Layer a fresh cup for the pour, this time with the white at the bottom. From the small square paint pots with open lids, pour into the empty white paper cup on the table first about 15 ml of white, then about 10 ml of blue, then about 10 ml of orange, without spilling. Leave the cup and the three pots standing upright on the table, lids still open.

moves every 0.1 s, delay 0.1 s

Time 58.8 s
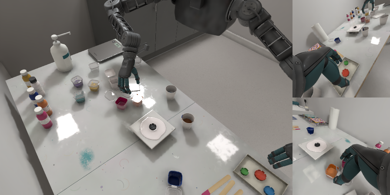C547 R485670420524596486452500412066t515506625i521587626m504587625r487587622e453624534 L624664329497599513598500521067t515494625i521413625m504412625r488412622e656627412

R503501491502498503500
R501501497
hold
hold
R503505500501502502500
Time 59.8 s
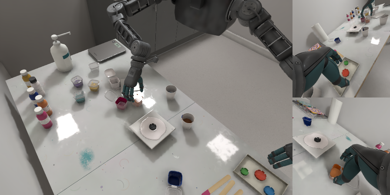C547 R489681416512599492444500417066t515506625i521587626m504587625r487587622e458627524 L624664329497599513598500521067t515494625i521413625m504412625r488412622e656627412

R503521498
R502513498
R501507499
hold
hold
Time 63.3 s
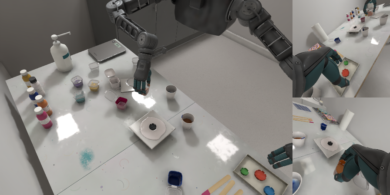C547 R501669420508600496470499405044t516515625i521573625m504575626r487573622e457620523 L624665329497599513598500521067t515494625i521413625m504412625r488412622e656627412

R516497505502484504500
R517498505501484504500
R518499506501486506500t498509499
R521499506501488509500
R524500506501490512500
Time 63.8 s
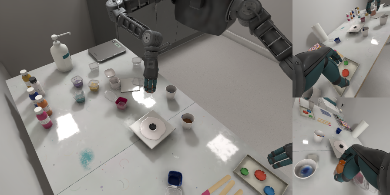C547 R511668423497600500497500400044t515515624i521573625m504575626r487573622e457617521 L623665329497599513598500521067t515494625i521413625m504412625r488412622e656627412

R525501507501493514500
R526501509501494515500
R525501508500494515500
R521501506500495512500
R515501505500497509500
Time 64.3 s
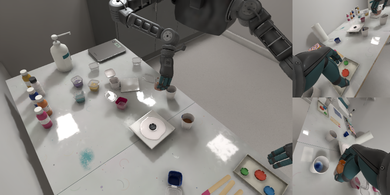C547 R523668427471596498509501400044t515515624i521573625m504575626r487573622e464613511 L624664329497599513598500521067t515494625i521413625m504412625r488412622e656627412

R507501503t500508499r501498499
R502500501500499501500
hold
hold
hold
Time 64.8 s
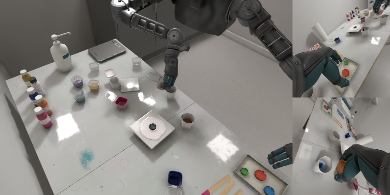C547 R524668428468595498511501401044t515515624i521573625m504575626r488573621e465613509 L623664329497599513598500521067t515494625i521413625m504412625r488412622e656627412

hold
hold
hold
hold
hold
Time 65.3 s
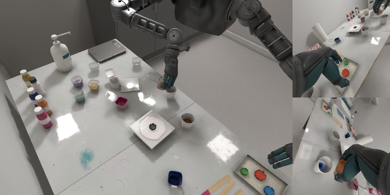C547 R524668428468595498510501401044t515515624i521573625m504575626r488573621e465613509 L624664329497599513598500521067t515494625i521413625m504412625r488412622e656627412

R504500500500500504500t501509500m500497499r500499500
R509500500500500507500
R512500500499500511500
R510501500499500514500
R507503501499500515500
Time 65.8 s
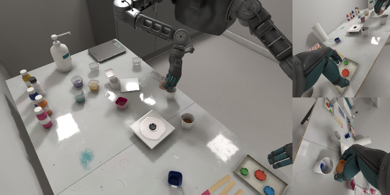C547 R528669428454588497510502401044t516515625i521573625m504575625r488573622e471610503 L624664329497599513598500521067t515494625i521413625m504412625r488412622e656627412

R504504500499500515500
R503505500499500515500
R503506500499500515500
R502505500499500513500
R501504500499500510500e513502491
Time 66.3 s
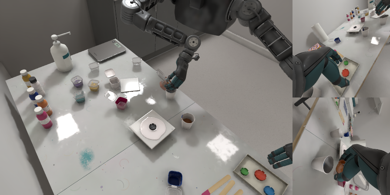C547 R529671428431573494510502401044t516515625i521573625m504575625r488573622e481608495 L624664329497599513598500521067t515494625i521413625m504412625r488412622e656627412

R501503501500500508500e510508494
R501503501500500507500
R502502500499500507500e508509496
R501502500499500507500
R501502500500500507500t499509499e507510497
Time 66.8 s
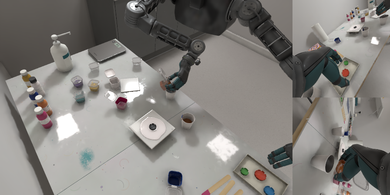C547 R529672428422562494510502400044t516515625i521573625m504575625r488573622e485612492 L624664329497599513598500521067t515494625i521413625m504412625r488412622e656627412

R501502500500500507500
R501502500500500507500e508510497
R501502500499500507500
R501502500499500505500e505510499
R501501500500500504500
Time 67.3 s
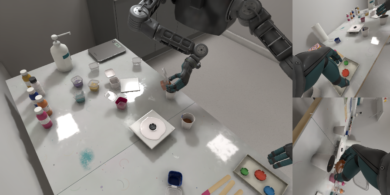C547 R529672428415552493509502400044t516515625i521573625m504575625r488573622e489617491 L624664329497599513598500521067t515494625i521413625m504412625r488412622e656627412

hold
R500500500
hold
hold
hold
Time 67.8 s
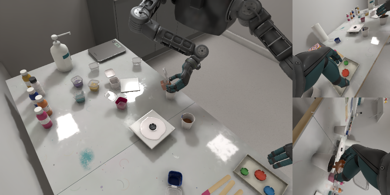C547 R529672428414551493509502400044t516515625i521573625m504575625r488573622e489617491 L624665329497599513598500521067t515494625i521413625m504412625r488412622e656627412

hold
hold
hold
hold
hold
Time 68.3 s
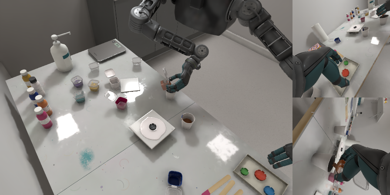C547 R529672428414551493509502400044t516515625i521573625m504575625r488573622e489617491 L624664329497599513598500521067t515494625i521413625m504412625r488412622e656627412

hold
hold
hold
R500499500500500496500e494508505
R499497500500500492500e489512509
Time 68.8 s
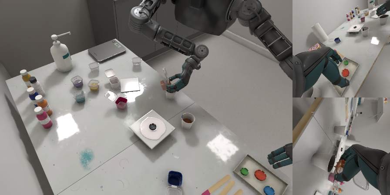C547 R529672428414551493509502400044t516515625i521573625m504575625r488573622e489617491 L624664329497599513598500521067t515494625i521413625m504412625r488412622e656627412

R497496500501500488500
R497495499501500485500e481496511
R497494499501500483500e481489510
R497493500501500482500e480485511
R497493500501500482500
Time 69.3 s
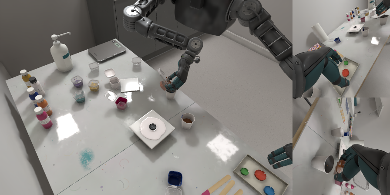C547 R529670428433574495510502401044t516515625i521573625m504575625r488573622e479616497 L624665329497599513598500521067t515494625i521413625m504412625r488412622e657627412

R497493500501500482500
R498494500501500482500
R499495500501500482500
R501496500501500482500
R502497500501500483500
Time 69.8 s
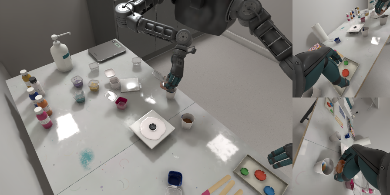C547 R529668428462592497510501401044t516515625i521573625m504575625r488573622e469619506 L624664329497599513598501521067t515494625i521413625m504412625r488412622e657627412

R501498500501500484500
R500499500501500486500
R500499500501500490500
R500500500501500493500
R499500499500500495500
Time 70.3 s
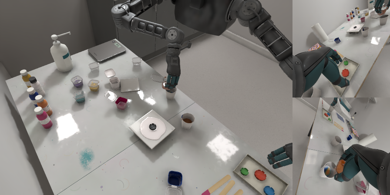C547 R530668429484599499510501401044t516515625i521573625m504575625r488573622e465622512 L624664329497599513598500521067t515494625i521413625m504412625r488412622e656627412

R498500500500500495500
R497500500500500495500
R493500499500501495500
R482500495500503494500
R470499492500506494500e492506515
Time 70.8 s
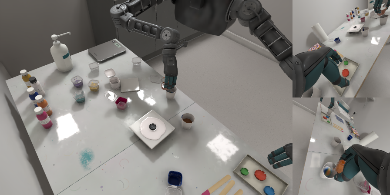C547 R527668427494600499508500400044t516515625i521573625m504575625r488573622e462624516 L624664329497599513598500521067t515494625i521413625m504412625r488412622e656627412

R460500490500508494500e491504516
R456501488500510494500e491501515
R461500489499513495500e494501511
R469501491499515496500
R477502493499516496500
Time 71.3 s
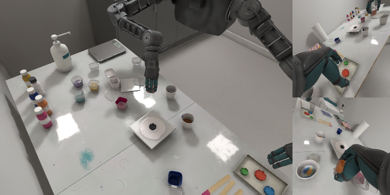C547 R507668422504600499487500401044t516515625i521573625m504575625r488573622e458625523 L623664329497599513598501521067t515494625i521413625m504412625r488412622e657627412

R481502494498517496500
R483502495498517496500
R483504495499517496500
R482508495499516497500
R483514494499515497500
